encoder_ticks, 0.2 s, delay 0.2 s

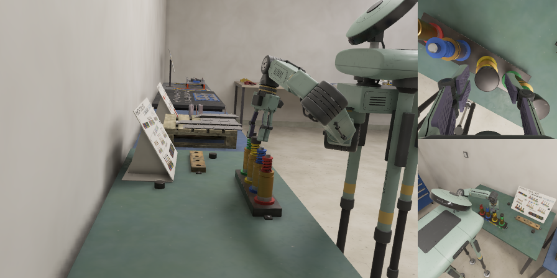R joints -61 110 53 135 -119 -104 -112, 519 -46 207, 18 11 -98, 50 -87 0, 54. Torso joints 607. Base. Camera 806 1280 485, -9 -97 -22, -100 8 5
1357,3297,2652,3584,695,864,772,54,607,0,0,2048

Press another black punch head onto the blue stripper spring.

1454,3357,2675,3495,670,871,767,54,606,0,0,2048
